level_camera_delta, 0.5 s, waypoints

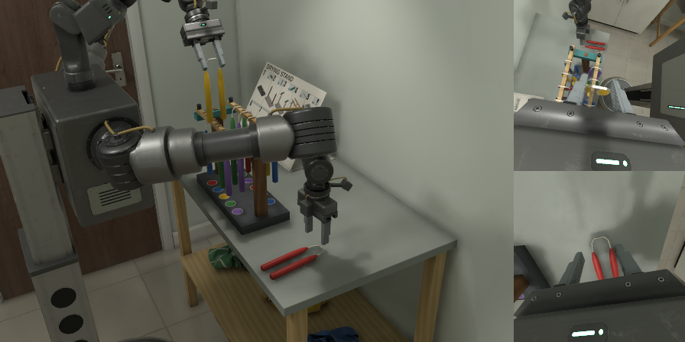R 124 843 1169, 0 100 0, 54 0 -84, 58. L -140 442 1426, 29 77 -57, -89 0 -45, 42. Base. Camera 904, -2 48 88, 100 4 0

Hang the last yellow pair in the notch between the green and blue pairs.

R500500500 L501648499504502500491 B500500500
